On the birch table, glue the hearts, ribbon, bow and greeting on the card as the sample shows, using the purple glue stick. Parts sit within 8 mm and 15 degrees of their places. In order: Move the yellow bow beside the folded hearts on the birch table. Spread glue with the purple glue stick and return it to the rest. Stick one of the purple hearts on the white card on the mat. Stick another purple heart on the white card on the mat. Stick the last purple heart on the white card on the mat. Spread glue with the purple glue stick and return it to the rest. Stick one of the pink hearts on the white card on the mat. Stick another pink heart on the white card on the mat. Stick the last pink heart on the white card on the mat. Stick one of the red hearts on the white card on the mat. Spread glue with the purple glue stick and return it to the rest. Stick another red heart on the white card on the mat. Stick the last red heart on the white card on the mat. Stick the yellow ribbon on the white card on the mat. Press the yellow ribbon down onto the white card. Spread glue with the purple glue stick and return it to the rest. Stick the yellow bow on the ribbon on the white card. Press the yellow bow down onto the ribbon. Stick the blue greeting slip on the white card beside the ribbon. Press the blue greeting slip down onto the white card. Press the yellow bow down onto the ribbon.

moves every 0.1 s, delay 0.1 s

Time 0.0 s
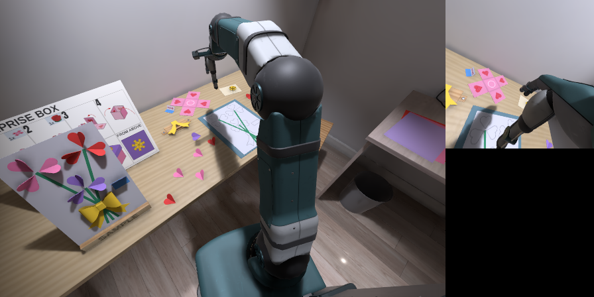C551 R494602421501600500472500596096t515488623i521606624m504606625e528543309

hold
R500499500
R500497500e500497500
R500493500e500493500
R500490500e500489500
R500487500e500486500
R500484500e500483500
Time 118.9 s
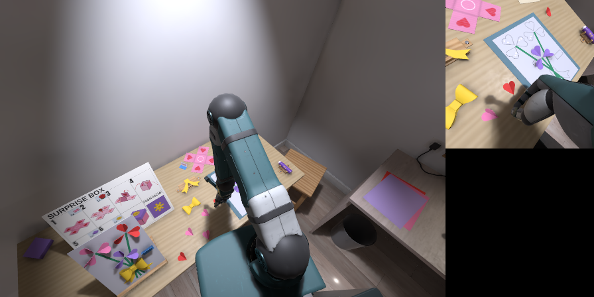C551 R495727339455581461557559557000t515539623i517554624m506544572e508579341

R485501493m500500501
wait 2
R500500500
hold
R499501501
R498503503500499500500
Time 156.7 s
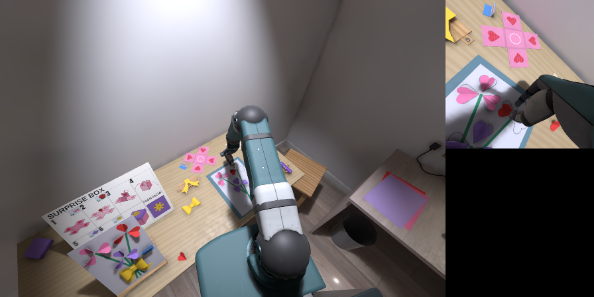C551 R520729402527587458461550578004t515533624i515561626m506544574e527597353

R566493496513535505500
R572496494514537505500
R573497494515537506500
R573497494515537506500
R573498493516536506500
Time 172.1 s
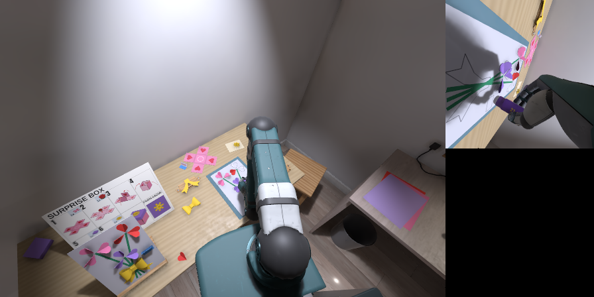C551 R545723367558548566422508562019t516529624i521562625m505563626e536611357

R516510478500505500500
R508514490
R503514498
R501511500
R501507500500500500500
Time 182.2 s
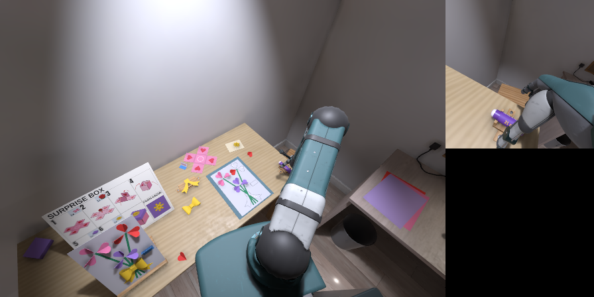C551 R600721404480593529580499560070t515488623i515604624m506544575e576590343

R497500502498498499500t500511501i500487501
R492501505496494498500t500515501i500488500
R482501513491486495500t500512500
R472502520487477492500t500511500i500492499
R464503525484470490500t500512500i500488500
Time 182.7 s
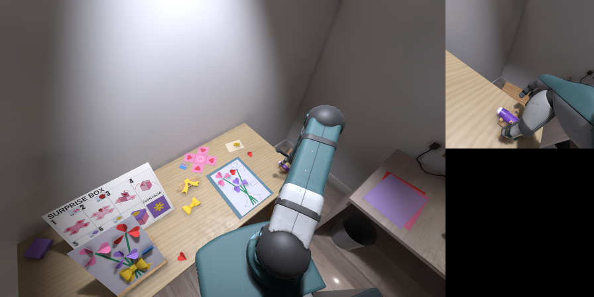C551 R595722407481597518570501571047t515504624i515589625m506544574e574590344

R460504527482466489500t500513500i500487500
R458504529482464489500t500511500i500488500
R456504529483463490500t500509500i500488500
R455505528484463490500t500508500i500489500
R455505527485462491500t500509500i500488500
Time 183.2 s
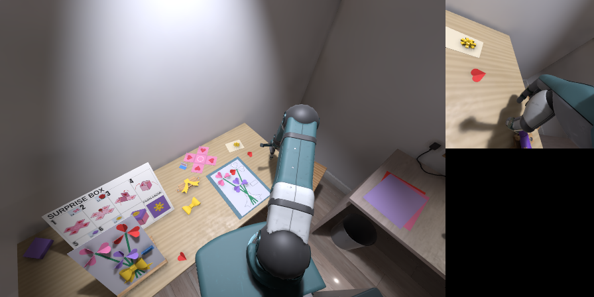C551 R575724420502598481516519597022t515520625i515570625m506544574e561595350

R455505527486462491500t500510500i500495500
R456506526486462492500t500510500i500495500
R457506525487463493500t500502499i500496499
R460505523488465494500t501506498i502489498m500500498
R469504518491472496500t500503499i500497499m500499500
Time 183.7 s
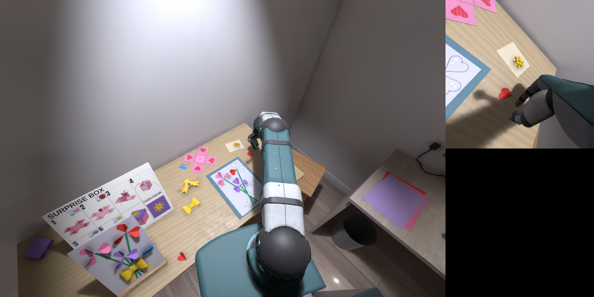C551 R554727432535589469457544579006t515531624i516560625m506544574e547613356

R479503512494481498500t501510498i501494498m500500498
R489501506497491499500t499500501i499504501m500500501
Rt500501500i500498500m499500500
Rt499496501i499505501m500500501
Rt500498501i500503501
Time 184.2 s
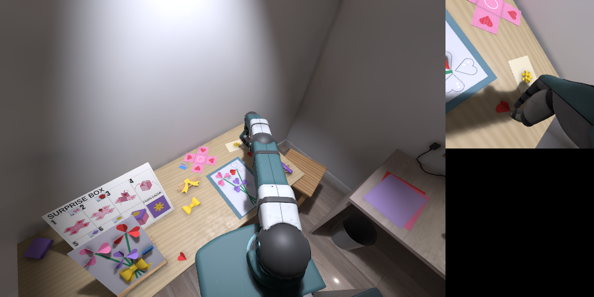C551 R547728437544585471442552563000t515536623i516556624m506544574e541630356

hold
R499501500501499500500i500502501
R497504499501498500500
R494509498500497500500
R493514497500496500500
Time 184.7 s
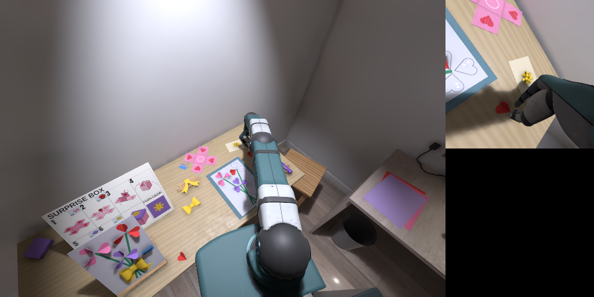C551 R546729437545585473441551562003t515534625i516560626m506544574e540629356

R495516496
R498516496501498500500
R501514496
R503512497500499500500
R503509498
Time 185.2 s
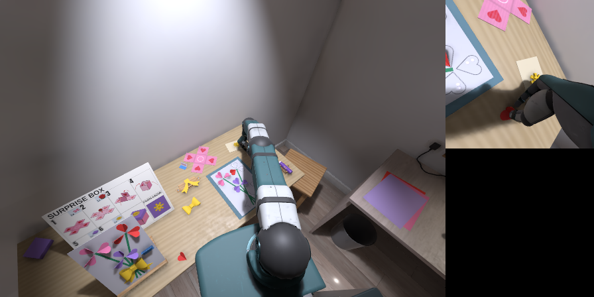C551 R545736435547585475439551560003t515534625i516560626m506544574e539634355

R502506499
R501502500
hold
hold
Rt500506500i500495500
hold
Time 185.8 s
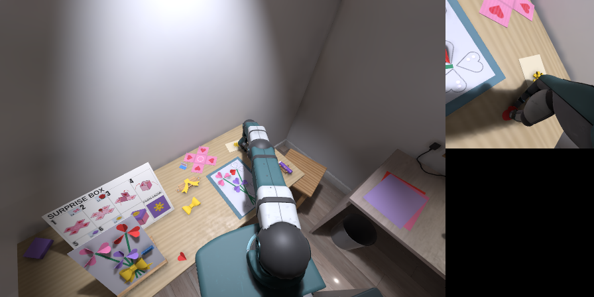C551 R545739434547585475438551560002t515534625i516559626m506544574e540637355

Rt500506500i501494500
Rt500505500i501494500
R500501500t500504499i501495499
Rt500508497i501492497m500500497
Rt501509497i501493497
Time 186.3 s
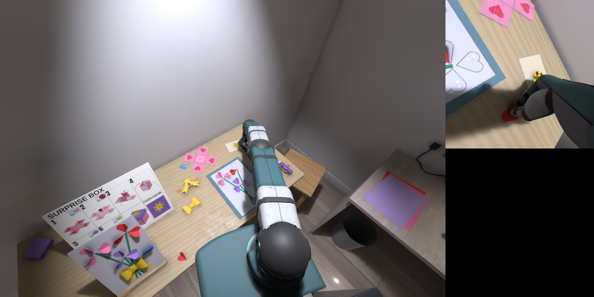C551 R545739435547585475438551560000t515540625i517552626m506544574e540637355

Rt501510496i501496498m500500497
R500498499t501509497m500500497
R500493499m500500497
R500485499500499500500m500500497
R500477499500497500500
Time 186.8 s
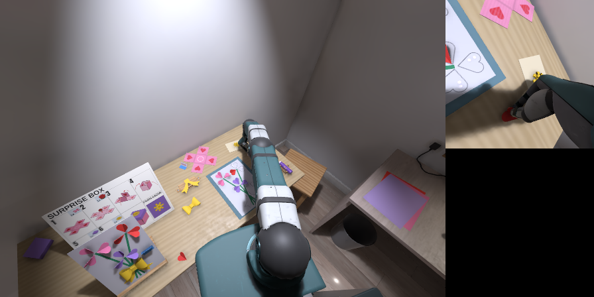C551 R545737434547585475438551560000t515539625i517550625m506544569e540635355

R499476494499491499500m500500497
R496480488497481497500
R493487482496471496500
R491494478495463496500t502510497i500497498m500500497
R491500475495458496500
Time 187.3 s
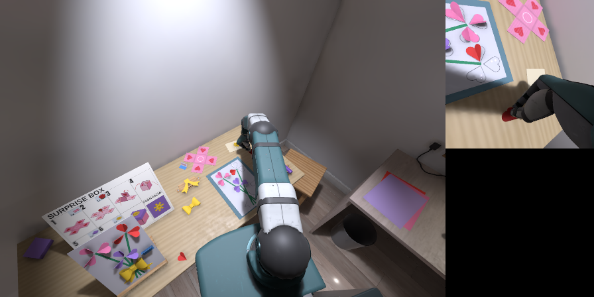C551 R544727429556582490425556535000t515539625i517550625m506544565e538617357

R492502474494457496500
R492501474494457497500
R493501475494458498500
R494501474494458498500
R494501475495458499500
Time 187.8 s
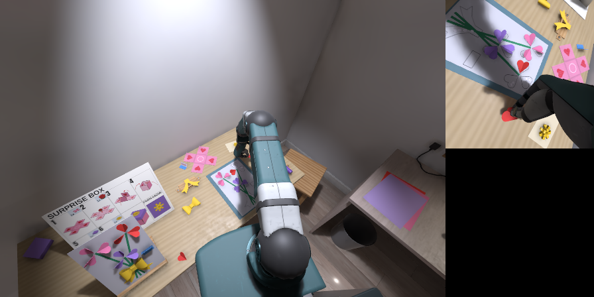C551 R540728417555579528427561469000t515539625i517550625m506544563e534604356

R494500476495458500500
R494501476494458500500
R495501476494459501500
R496501478494461502500
R497500482495468502500
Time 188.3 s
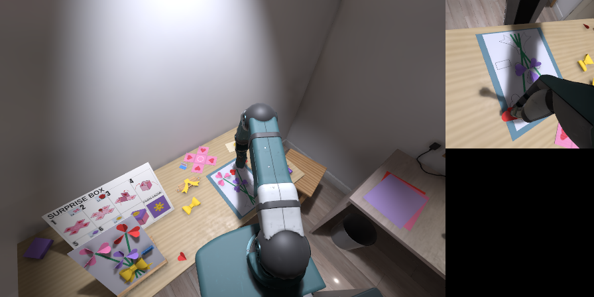C551 R536729405523583551471556422000t515539625i517550625m506544563e532596354

R498500487496476502500
R498500493498486501500
R499500497
R499500499500499500500
R500500500
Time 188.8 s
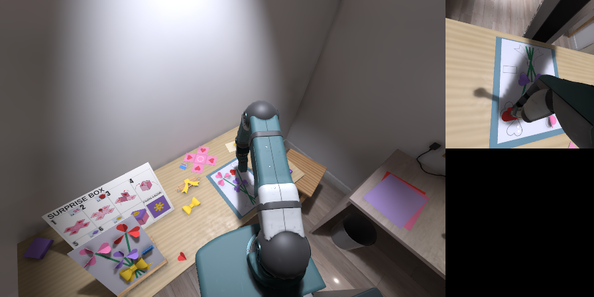C551 R534729400505586552494552415000t515539625i517550625m506544563e533593353

hold
R500501500
R500503500
R500508501
R499514501
R499517500
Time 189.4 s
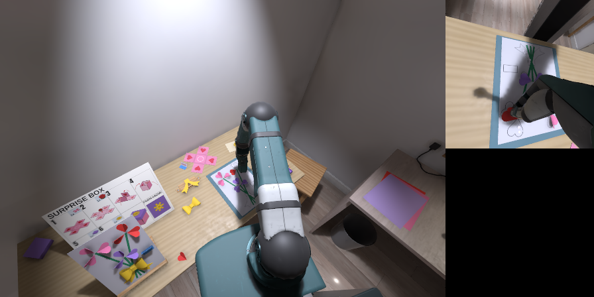C551 R534731401505586552494552415000t515539625i517550625m506544563e532595353

R499516500
R500512500500499500500
R500507501
R500504500
hold
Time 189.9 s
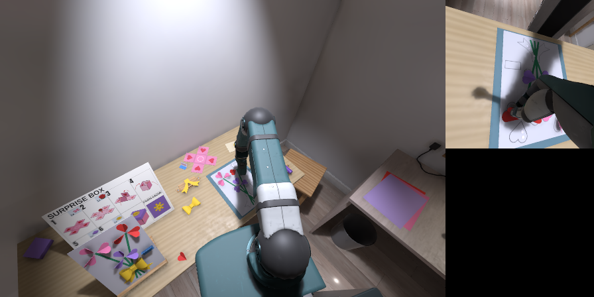C551 R534737401505586551495552414000t515539625i517550625m506544563e532601355

hold
hold
Rt501505499i500499500m500501500
Rt500499500i500501500m500500499
Rt500498500i500502501m500499500
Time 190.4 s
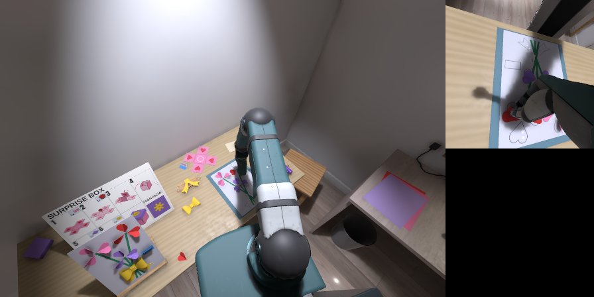C551 R534738401505586552495552415000t515539625i517551625m506544563e532601355

Rt500496500i499503501m500499500
Rt500492500i498512501m500500503
Rt500492499i498512500m500500506
Rt500498499i499507499m500500507
Rt500502499i500501499m500500504
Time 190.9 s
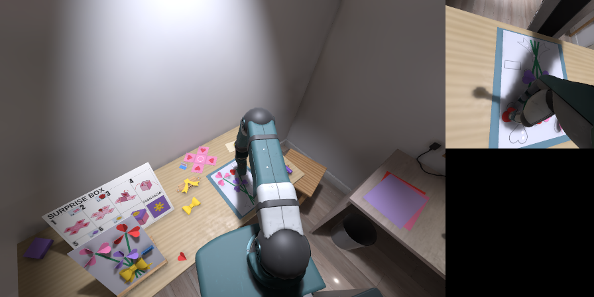C551 R534738401505586552495552415006t515530625i515560626m507543567e532601355

Rt500504500i500499500m500500502
R500499499m500500502
R500496498
R500491496m500500502
R499484494500501500500m500500502
R498477492500503500500m500500502
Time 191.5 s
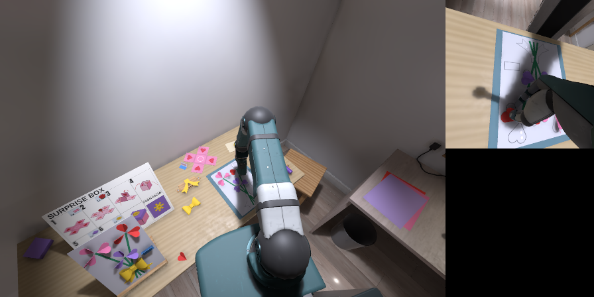C551 R534736400505586552495552415002t515534624i516560626m507543571e532599354

R493476488500509499500m500500502
R487481481500518498500
R481489475501526497500
R478496471501532496500
R476500468501535496500
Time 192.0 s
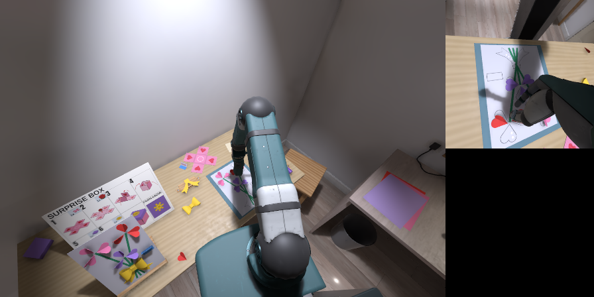C551 R529726392519585550476553419002t515534624i516560625m507543574e528588350

R476501467501536496500
R476501468501536496500
R477501469502536497500
R478501469502537497500
R478501469501537497500
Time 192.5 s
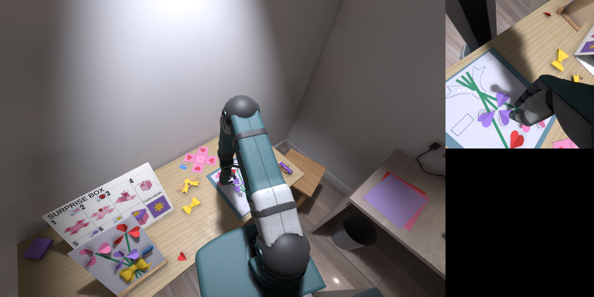C551 R517726374551581528436558450002t515534624i516560625m507543574e516585346

R478501469501537497500
R479501469502537497500
R480500469502538498500
R480500470502538498500
R480501470502538498500
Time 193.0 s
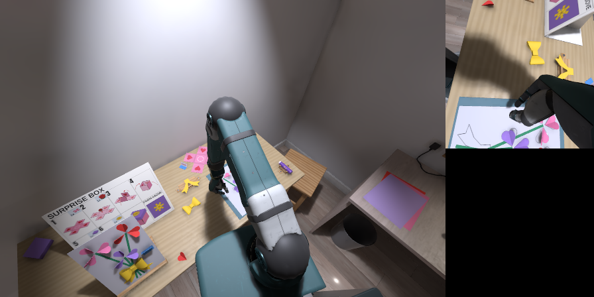C551 R506726356562578491422563502002t515534624i516560625m507543574e506583342

R480501469502538498500
R481501469502537498500
R481500468502537499500
R482500468502537499500
R482500468502537499500
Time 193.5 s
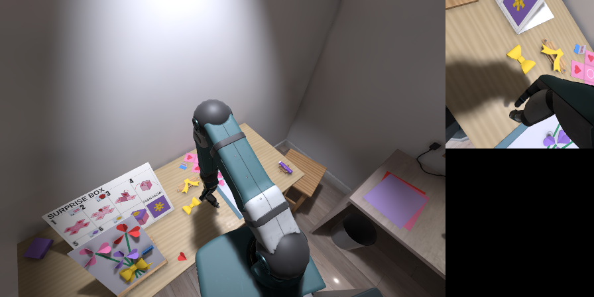C551 R495727338546577456443564552002t515534624i516560625m507543574e498581336

R482501468502535499500
R481501467502534499500
R481500466502534499500
R482500466502533500500
R482500466502532500500
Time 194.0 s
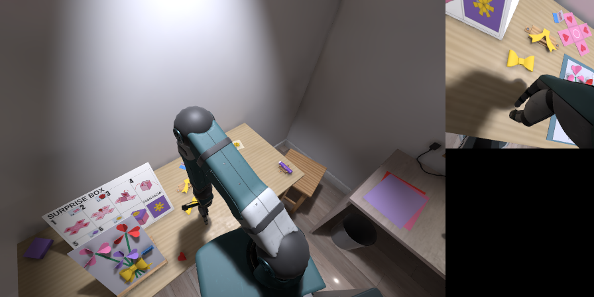C551 R484727320513578439487562577002t515534624i516560625m507543574e487580327

R482500466501530500500
R481500465501529500500
R481501465501528500500
R481501465501527501500
R482500466501526501500
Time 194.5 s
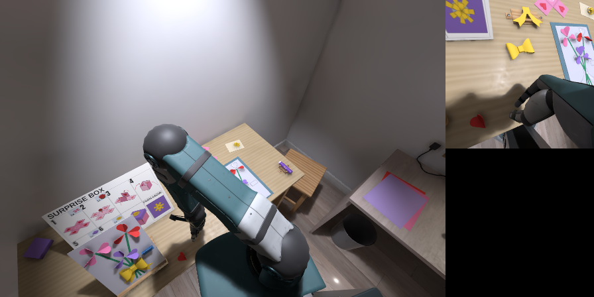C551 R473727301480580443529560574002t515534624i516560625m507543574e474580311

R485500471500522501500
R488500479500516500500
R493500488500510500500
R497500495
hold
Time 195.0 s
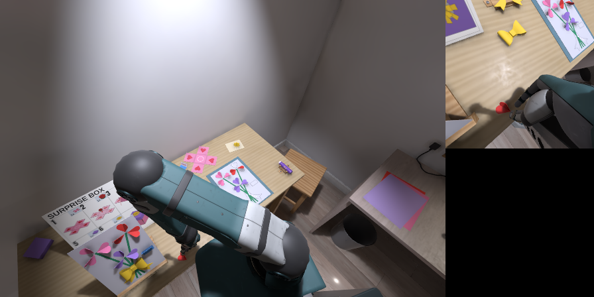C551 R465727289461580454552560561002t515534624i516560625m507543574e466580295

hold
R499501501
R498504502
R496510505
R494514506
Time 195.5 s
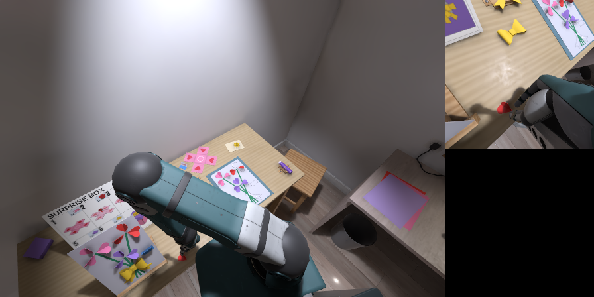C551 R464729289461580454552560561002t515534624i516560625m507543574e466581295

R493516504
R494515501500499500500
R496514498
R497512497
R498509497
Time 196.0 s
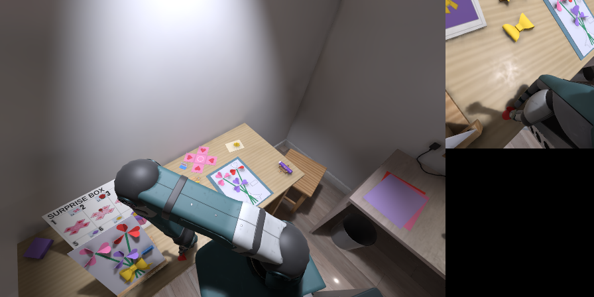C551 R461737290461580454552560561002t515534624i516560625m507543574e463589296

R499506498
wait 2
R500500500
hold
Rt500505500i501495500
hold
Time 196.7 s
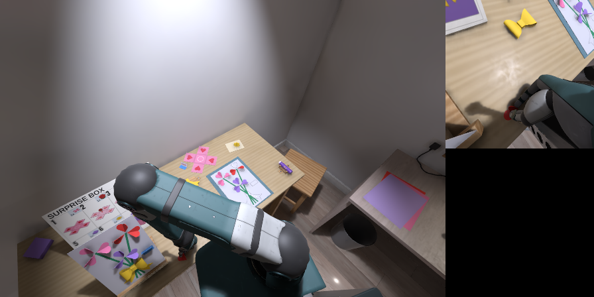C551 R461739289461580454552560561002t515534624i516559625m507543574e461591295

Rt500505500i501495500
Rt500505500i500495500
Rt500505500i500496500
R500501500t500504498i500495498
Rt501507497i502492497m500500497
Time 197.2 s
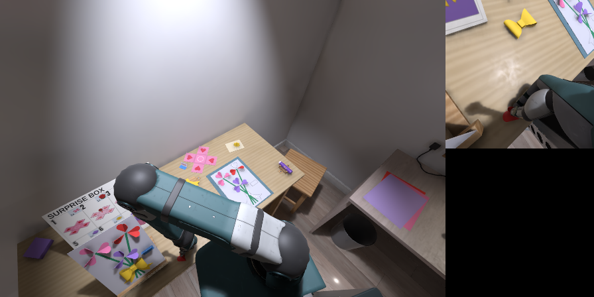C551 R461739289461580454552560561000t515540625i516553626m507543574e461591295

R500500500t501508497
R500498500i502492497m500500497
R501492500i501492497m500500497
R501486501m500500497
R504478505500501500500m500500497
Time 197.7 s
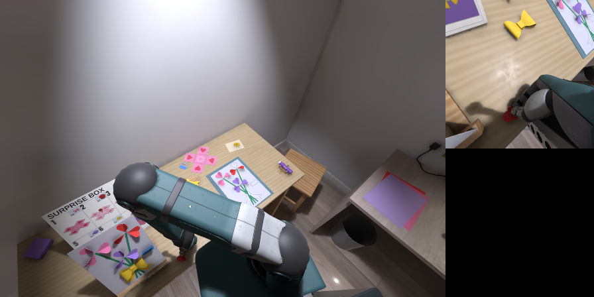C551 R461737289461580454552560561000t515541624i517552625m507543570e462590295

R508474511500503500500
R517479526500508501500m500500497
R525488542500512501500
R531495554500515500500
R533499560500517500500m500501498
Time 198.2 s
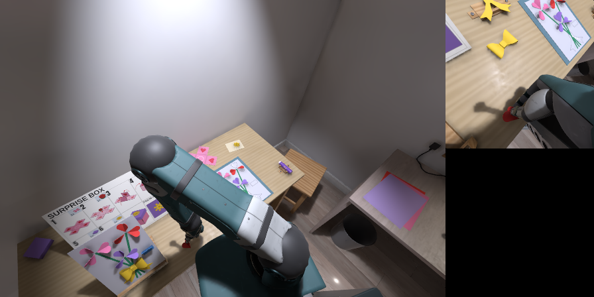C551 R468727303455580460559560554000t515541624i517552625m507543566e470580306

R535502561500518500500
R535502561500517500500
R535502561500515500500t501508497m500501498
R535502562501514500500
R534502562501512500500
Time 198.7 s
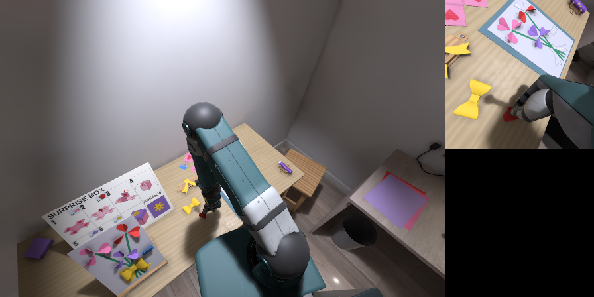C551 R486728335445580475572560534000t515541624i517552625m507545563e493580332

R534502563501510500500
R534502563501508500500
R534502563501507500500
R534501563501506500500
R534501563501504500500
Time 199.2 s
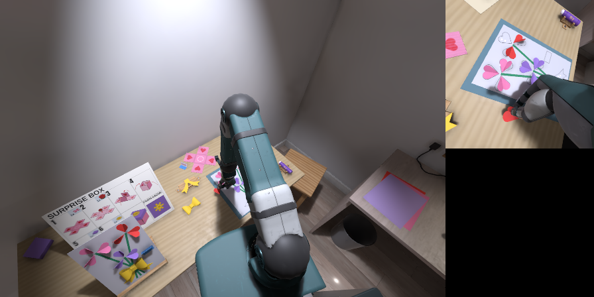C551 R503729368442580484577560523000t515541624i517552625m507545562e516583346

R534501563501502500500
R534502563
R533502561501501500500
R531501558
R524501545501500500500
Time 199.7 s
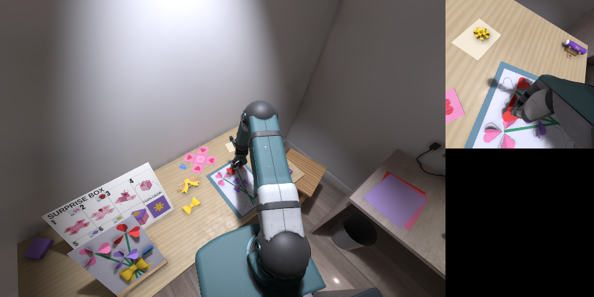C551 R521729401442580487577560521000t515541624i517552625m507545562e532593352

R516500531501499500500
R508500516
hold
hold
hold
R500502500
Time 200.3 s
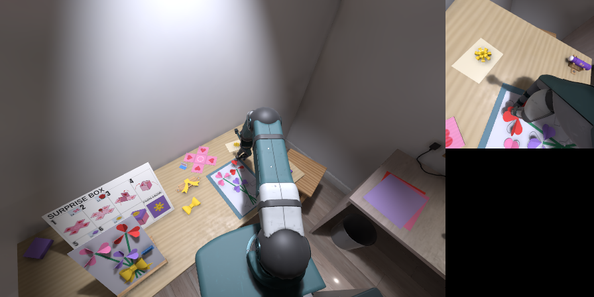C551 R527729413442580487577560522000t515541624i517552625m507545562e537601355

R500505500
R499511501
R499516501499500500500
R499518500
R499515501
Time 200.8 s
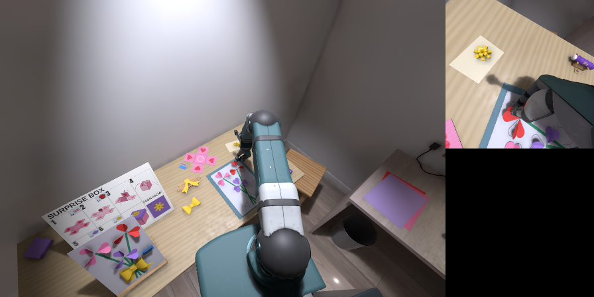C551 R526734413442580486577560522000t515541624i517552625m507545562e537605356

R499510501
R500505500
R500502500
hold
hold
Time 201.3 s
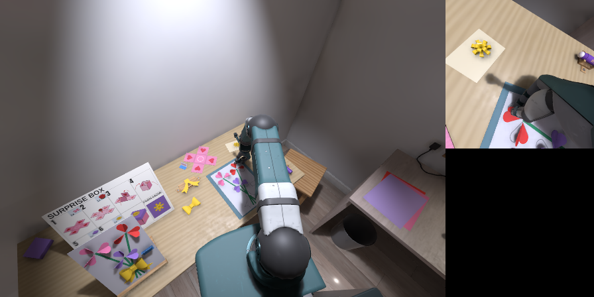C551 R526738413442580486577560521000t515541624i517552625m507545562e537609356

Rt501506498i500495498
Rt500502499i500498499
Rt500499500i500501500
Rt500497500i500503500
Rt500495500i500505500
